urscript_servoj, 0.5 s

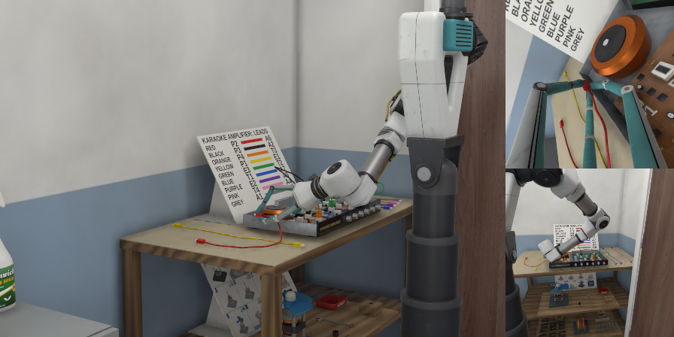R joints 53 44 -117 107 -28 -71 -60, 569 -140 884, 88 1 -48, -48 -1 -88, 8, tips 0 -19 199, 6 3 199, -6 3 199. Torso joints 496. Base. Camera -606 1649 1345, 55 -82 -15, -83 -56 0
servoj([0.9325, 0.7712, -2.0397, 1.8741, -0.4861, -1.2415, -1.0491])
rq_move(243)
set_thumb([0.000, -0.019, 0.199])
set_index([0.006, 0.003, 0.199])
set_middle([-0.006, 0.003, 0.199])
set_torso([0.496])
set_base([0.000, 0.000, 0.0000])

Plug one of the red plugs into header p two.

servoj([0.9597, 0.8005, -2.0261, 1.9507, -0.4564, -1.2653, -1.0964])
rq_move(247)
set_thumb([0.000, -0.012, 0.197])
set_index([-0.007, -0.004, 0.194])
set_middle([0.007, -0.005, 0.193])
